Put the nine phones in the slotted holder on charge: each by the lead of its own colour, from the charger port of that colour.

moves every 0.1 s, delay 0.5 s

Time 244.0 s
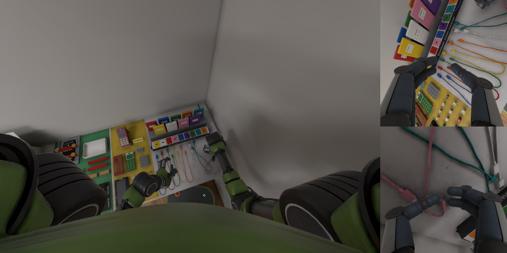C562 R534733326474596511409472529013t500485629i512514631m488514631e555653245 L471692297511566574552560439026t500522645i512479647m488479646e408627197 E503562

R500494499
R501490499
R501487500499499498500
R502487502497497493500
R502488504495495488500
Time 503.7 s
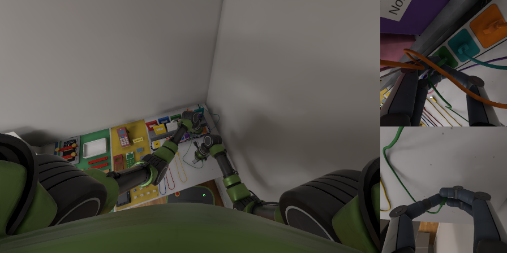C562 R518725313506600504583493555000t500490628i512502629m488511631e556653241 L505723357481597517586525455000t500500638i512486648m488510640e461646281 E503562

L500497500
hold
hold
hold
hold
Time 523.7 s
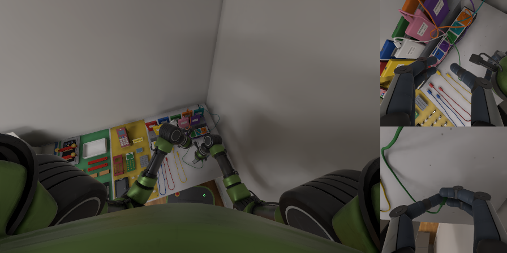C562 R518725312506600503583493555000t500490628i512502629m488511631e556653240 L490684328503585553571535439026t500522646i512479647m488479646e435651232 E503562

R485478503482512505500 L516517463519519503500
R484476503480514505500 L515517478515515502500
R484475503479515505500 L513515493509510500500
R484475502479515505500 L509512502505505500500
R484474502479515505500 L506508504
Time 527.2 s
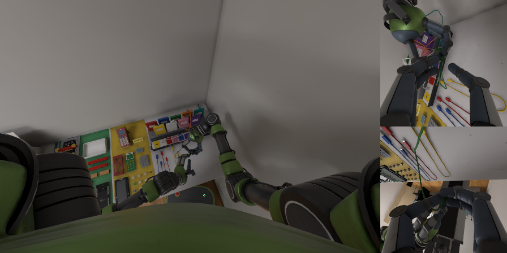C562 R500699314472575439595531494000t500490628i512502629m488511631e551651263 L496693304532547582537573443015t500516645i512484646m488484646e401637221 E503562

hold
hold
Lt500496500i500504500m500503500
Li500505500m500504500
Lt500496500
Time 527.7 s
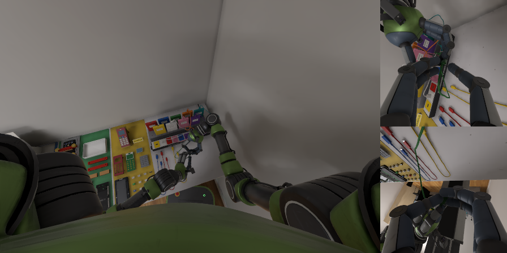C562 R500699314472575439595531494000t500490628i512502629m488511631e551651263 L498696308535543583536576445015t500517645i512485646m488484646e406639219 E503562

Lt500496500i500505500m500504500
Lt500496500i500505500m500504500
Lt500496500i500505500m500504500
Lt500499500i500501500m500499500
Lt500486493i500511495m500509496
Lt500474484i500522488m500519490
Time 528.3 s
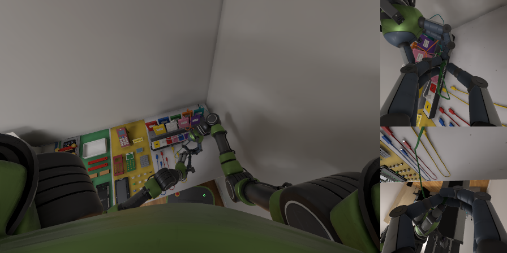C562 R500699314472575439595531494000t500491628i512502629m488511631e551651263 L498696309535543583536576445008t500513645i512489647m488488646e407639219 E503562

Lt500466475i500530482m500527484
Rm500496498 Lt500472480i500530481m500521487
Rt500502500 Li500532480
Lm500517490
hold
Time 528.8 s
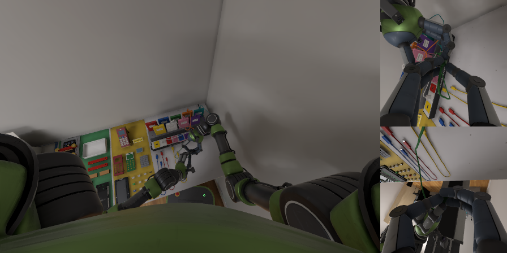C562 R500699314472575439595531494000t500491628i512502629m488511631e551651263 L498696309535543583536576445000t500507644i512492647m488494645e407639219 E503562

hold
hold
hold
Rt500501500m500498499
Rt500499500m500499500
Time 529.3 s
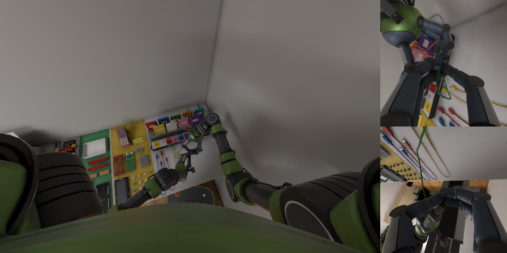C562 R500699314472575439595531494000t500491629i512502629m488511631e551651263 L498696309535543583536576445000t500504642i512492646m488502641e407639219 E503562

Rt500498500i500502500m500502500
Rt500497500i500503500m500503500
Rt500496500i500505500m500505500 Lt500473482i500532479
Rt500492501i500512501m500507500
Rt500491501i500512501m500504500
Rt500495500
Rt500499500i500505501
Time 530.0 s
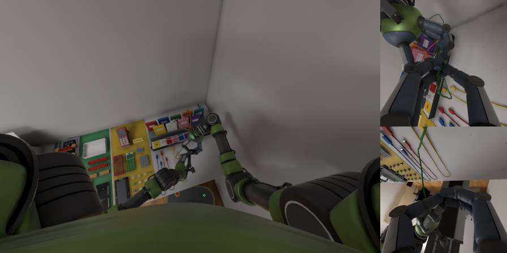C562 R500699314472575439595531494002t500489628i512503629m488512631e551651263 L498696309535543583536576445000t500504642i512492646m488502642e407639219 E503562

hold
R501499501m500499499
R502498505i500501500 Lt500474483i500533478
R503497507
hold
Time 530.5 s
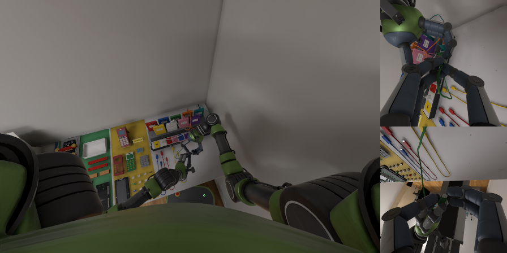C562 R500699314472575439595531494019t500481629i512516630m488518631e551651263 L498696309535543583536576445000t500504642i512492646m488502642e407639219 E503562

hold
R501499500
hold
hold
R502498503i500499500
R504497507501499500500t500503499i500498499m500498499
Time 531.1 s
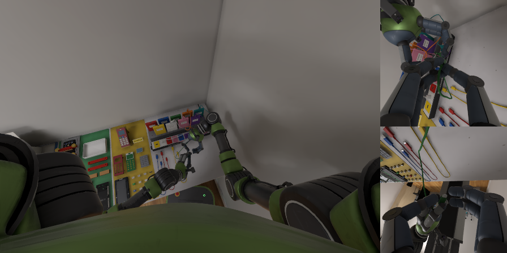C562 R500698316472575439595531494018t500482629i512517630m488517630e551650265 L498696309535543583536576445000t500504642i512492646m488502642e407639219 E503562

R508498510503499499500t500501500i500499500m500499500
R513499510507498498500t500502499i500498499m500498499 L501499500
R519503505512496496500t500501501i500499501m500499501 L500498503498498500500
R524507499517494495500t500501500i500499500m500499500 L499495506496495500500t500474484i500534477
R527511493520493494500t500503499i500498500m500498500 L496491513493491500500
R528512490522492493500t500501500i500499500m500499500 L494487520490486499500
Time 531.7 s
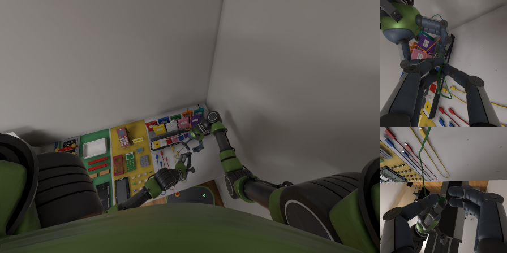C562 R502698318473575440595531495016t500483629i512516630m488516630e551650266 L498696309535543583536576445000t500504642i512493646m488502642e407639219 E503562

R529513489523492493500 L493485526488483499500
R529513489523492493500t500499501 L492483530486481499500
R529514489523492493500 L491482531486480498500
R529514489523492493500 L491481532485479498500
R528514489522492493500 L490482532485479498500
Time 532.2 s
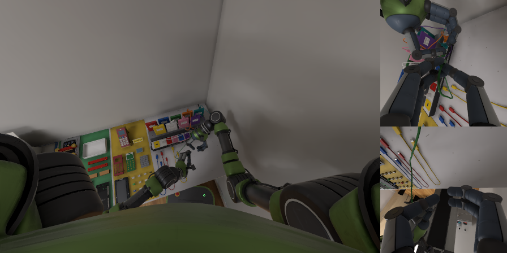C562 R510701318481587455597524507012t500485628i512514630m488514630e552651259 L497694312529548583541572444000t500505642i512493646m488502642e410641219 E503562

R527513489521492493500 L491482532485479499500
R522510491518494494500 L490482532485479499500
R516507493513495495500 L490481532485479499500i500534476
R510504496508497497500 L490481533485479499500
L490482533486480499500
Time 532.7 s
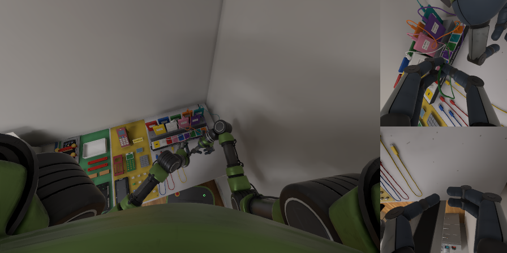C562 R521707315493598483597511523012t500485629i512514630m488514630e555653243 L493688324509563577557560444000t500505642i512493646m488502642e424647224 E503562

L489483534486481499500
L488484536485482498500
L486487541485485498500
L483490547485489497500
L480494553485494497500
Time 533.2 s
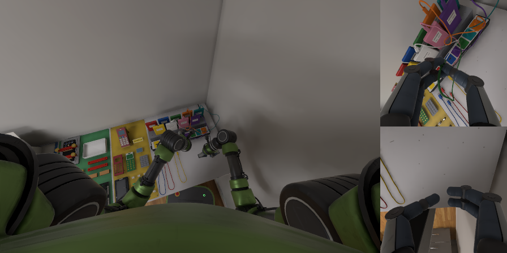C562 R528710313500600499595500530013t500485629i512514630m488514630e556652233 L489682337491577563572548451000t500505642i512493646m488502642e438652239 E503562

L477497557486497496500
L477500558486499496500t500475484i500535475
L477503555486499496500
L481509545487500496500
L486514534489500496500
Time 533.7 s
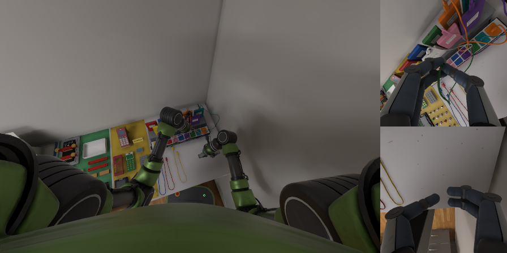C562 R528710313500600500595500530013t500485629i512514630m488514630e556652233 L483678353483588543582537457000t500505642i512493646m488502642e449652261 E503562

R500499498 L491515521491500497500
L496513511494500498500
L498509504
L499505501499500499500
hold
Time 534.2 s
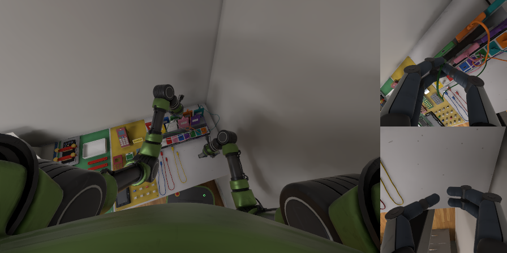C562 R528710313500600500595500530013t500485629i512514630m488514630e556652232 L476680372488596526584524452000t500505642i512493646m488502642e452646284 E503562

hold
hold
L500499499
Lt500475485i500535474
hold
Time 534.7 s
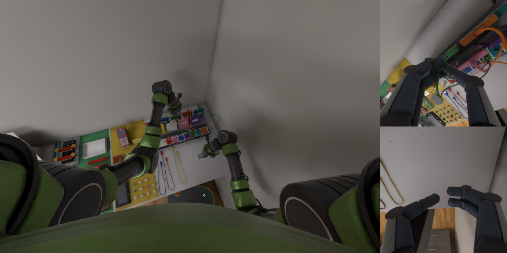C562 R528710313500600500595500530013t500485629i512514630m488514630e556652232 L475684375490597521585520451000t500505642i512493646m488502642e451644289 E503562

hold
L500499499
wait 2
L501502500499501501500
L501505500498503502500
L502508500
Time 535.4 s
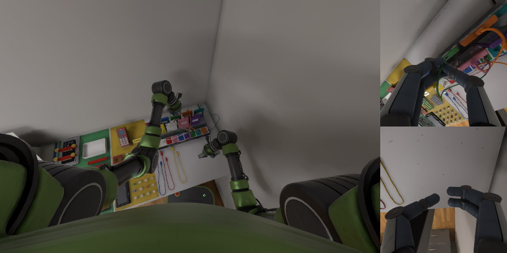C562 R528710313500600500595500530013t500485629i512514630m488514630e556652232 L475684375490597521585520451000t500505643i512493646m488502641e451644289 E503562

L501509500
L501509499
L500508499
L500507499
L499507499t500475485i500536473
L499506499
L499507499
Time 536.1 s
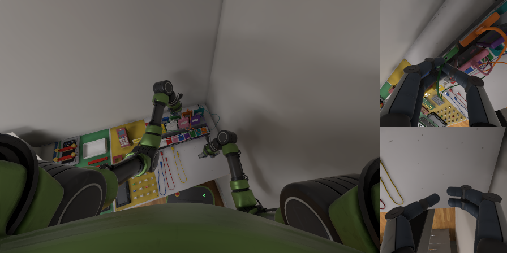C562 R528710313500600500595500530013t500485629i512514630m488514630e556652232 L475687376489597519583520448000t500505643i512493646m488502641e452643290 E503562

L500510499
L499514498
L499516498
L498518498
L498517499t500470478i500529483
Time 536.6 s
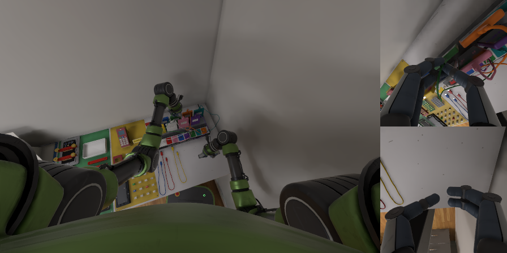C562 R528710313500600500595500530013t500485629i512514630m488514630e556652232 L475689376489597519583520448000t500505643i512493645m488503641e452643290 E503562

L498515499
L498515499
Lt500473481
hold
hold
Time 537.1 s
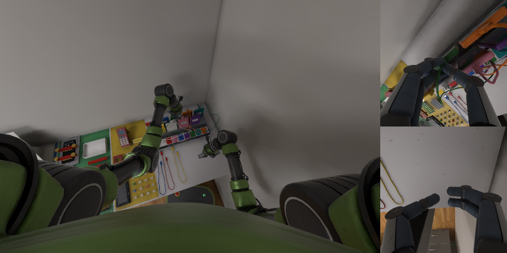C562 R528710313500600500595500530013t500485629i512514630m488514630e556652234 L475691377489597521583520448000t500504642i512493645m488502641e452644291 E503562

hold
hold
L497510498
L497509498
L497504498
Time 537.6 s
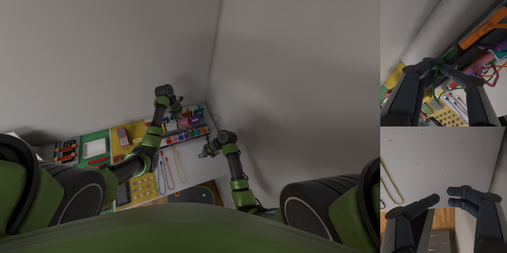C562 R528710313500600500595500530013t500485629i512514630m488514630e556652234 L475693377489597521583520448000t500501639i512490647m488503641e451644291 E503562

L498499499
L498496499
L499493499
L500492499
hold
L501494498
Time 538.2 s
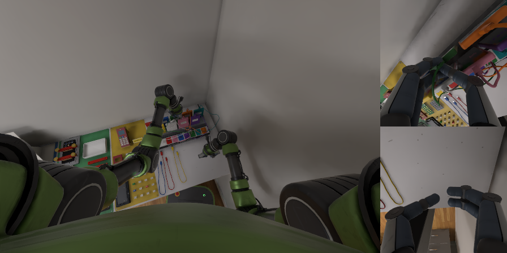C562 R528710313500600500595500530013t500485629i512514630m488514630e556652233 L475692376489597520583520448000t500501640i512490647m488503641e451644290 E503562

hold
hold
hold
hold
R500501501501502500500 L500501499
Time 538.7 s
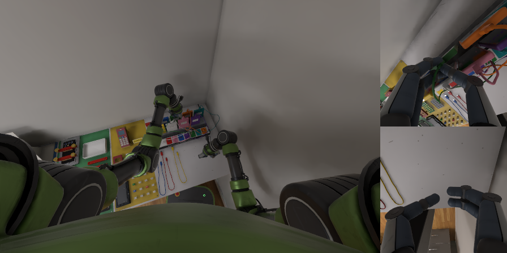C562 R528710312500600500595500530013t500485629i512514630m488514630e556652232 L476691376489597519583520448000t500501640i512490647m488503641e452643289 E503562

R502502503503505501500 L499502499t500480487i500526487m500512493
R504505507505510502500 L498502500t500493496i500509497m500504498
R506506510508514502500 L497501500t500501500i500499500m500499500
R507508514510517503500 L498499500t500502500i500498500m500498500
R508508515511519503500 L499497500t500503500i500497500m500498500
R508509516511519503500 L499496499t500503499i500496499m500497499
R508509515510519503500 L500494499t500501500i500497499m500497500
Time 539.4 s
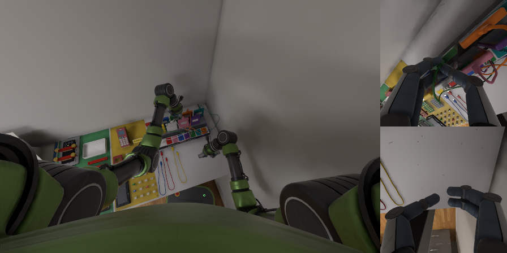C562 R528710313500600501596500528013t500485629i512514630m488514630e556652231 L476691376489597519583520448000t500501640i512490647m488503641e452644289 E503562

R506507512509516502500 L500491499t500511503i500493499m500485503
R505505509507512502500 L500486499501500500500t500514504m500482505
L500476498505500501500t500515504m500482505
L499465497509500503500t500509503i500498500m500489503
L499453495516500505500t500510502i500495500m500489502
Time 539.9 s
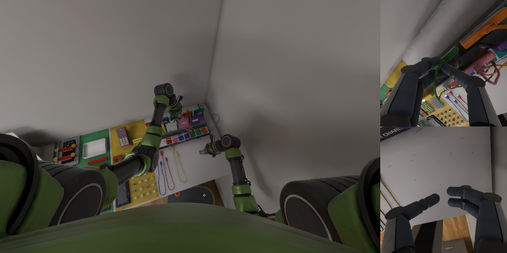C562 R531713319498599514600502505013t500485629i512514630m488514630e556651226 L475691376489597519583520448000t500505640i512486647m488501641e452643290 E503562

L500445494522500507500
L500442491526500509500
L502444486528500509500t500499500i500501500m500501500
L505455471527500509500t500490497i500508498m500508498
L510468455525500508500t500497500i500503500m500503500
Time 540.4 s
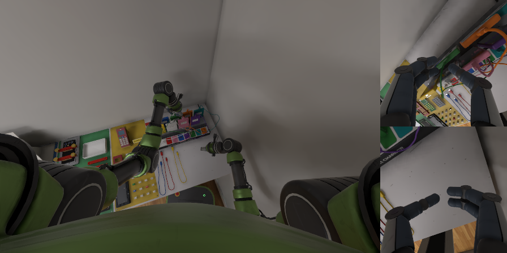C562 R532715323498598521600504492013t500485629i512514630m488514630e556651224 L475683376487596525583524449022t500520645i512479647m488482646e452644287 E503562

L515482436523500507500t500490497i500509498m500508498
L519492422521500507500t500503502i500499501m500499501
L521499413520500506500
L522503411518501506500t500505502
L524508415515504504500
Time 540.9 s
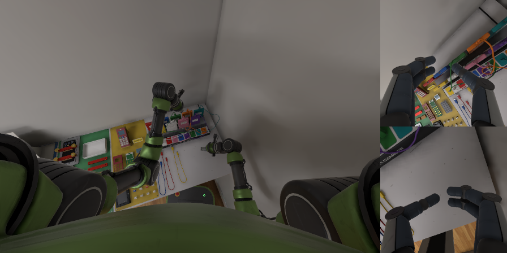C562 R532715323498598521600504492013t500485629i512514630m488514630e556651224 L476663372478581555579548462024t500521644i512479646m488479646e452650272 E503562

L526514421510509503500i500499500m500499500
L529523430503515500500
L533531437496520499500
L536537442492524498500
L538540444489526498500
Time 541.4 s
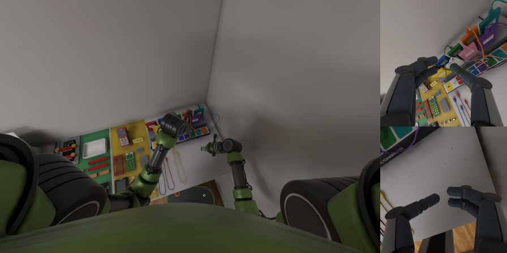C562 R532715323498598521600504492013t500485629i512514630m488514630e556651224 L483660343471561574574563477025t500522646i512480647m488480647e437652241 E503562

L538541446489526498500
R500500499 L537541450489525498500
L532540462490522498500
L526536477492517498500
L518528491494511499500
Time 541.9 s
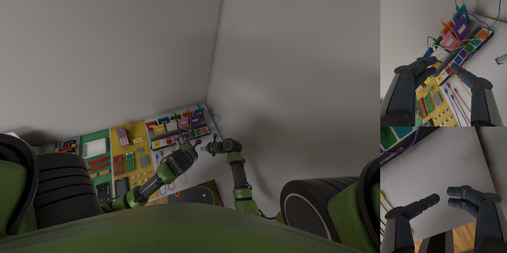C562 R533715323498598521600504492013t500485629i512514630m488514630e556651224 L496670317488559580567564463026t500522646i512479647m488479647e419648235 E503562

L511520501
hold
L502506503
hold
hold
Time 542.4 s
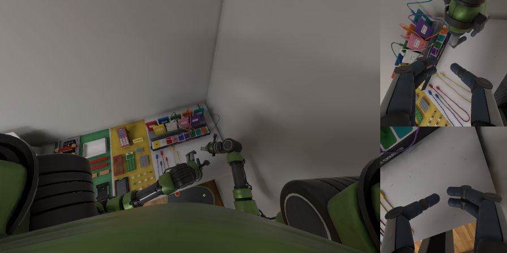C562 R532715323498598521600504492013t500485629i512514630m488514630e556651224 L508685301512568572554557438026t500522646i512479647m488479647e415647236 E503562

hold
hold
hold
hold
hold
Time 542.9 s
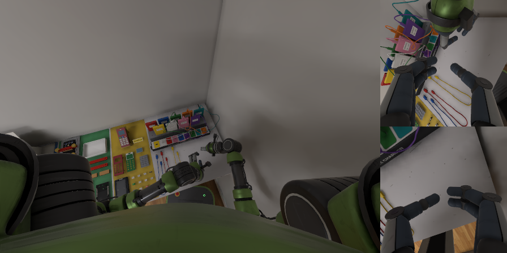C562 R532715323498598521600504492013t500485629i512514630m488514630e556651224 L510689302514570570552555434026t500522646i512479647m488479647e416647236 E503562

hold
B499504504
B494514514
L499500499 B487529529
B481542542
B478549550
L493499497 B478551552
B480546547
B484535536
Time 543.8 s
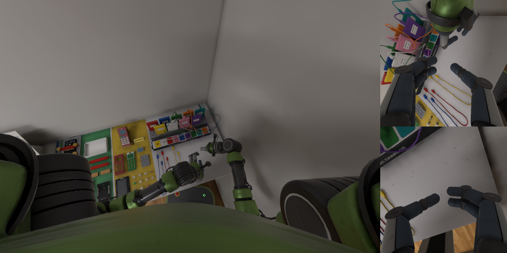C562 R531716322497598521600505492013t500485629i512514630m488514630e551651223 L509689302514570570551555434026t500522646i512479647m488479647e411647233 E503562

B491520521
hold
hold
hold
hold
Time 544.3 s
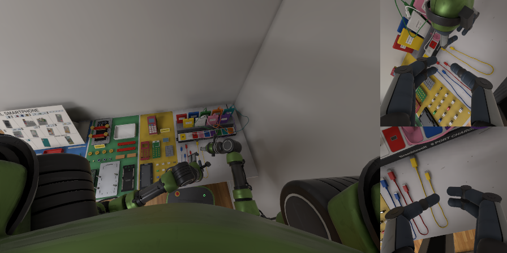C562 R534715323499598521600503492013t500485629i512514630m488514630e558651225 L512689302515570570552555434026t500522646i512479647m488479647e419647235 E503562

hold
hold
hold
hold
hold
